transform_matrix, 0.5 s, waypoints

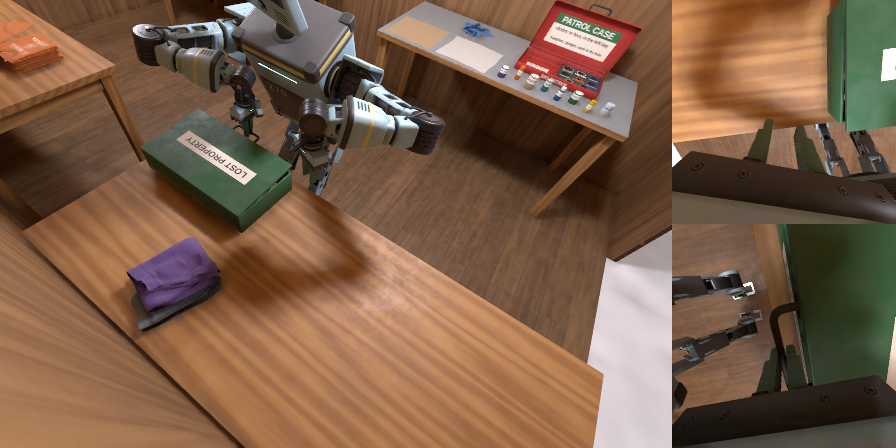R 280 -57 121, 4 0 -100, 100 1 4, 9. L 401 322 239, 0 0 -100, -38 -93 0, 30. Base. Camera 959 709 941, -53 -25 -81, -56 82 11
right matrix: -0.007 0.999 0.043 0.280 1.000 0.007 0.000 -0.057 0.000 0.043 -0.999 0.121; gripper: 0.009
left matrix: 0.926 -0.378 -0.004 0.401 -0.378 -0.926 0.002 0.322 -0.004 0.000 -1.000 0.239; gripper: 0.030
base: 0.000 0.000 0.000

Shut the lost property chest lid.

right matrix: -0.007 0.999 0.034 0.276 1.000 0.007 0.002 -0.056 0.002 0.034 -0.999 0.109; gripper: 0.000
left matrix: 0.926 -0.378 -0.003 0.401 -0.378 -0.926 0.002 0.322 -0.004 -0.001 -1.000 0.239
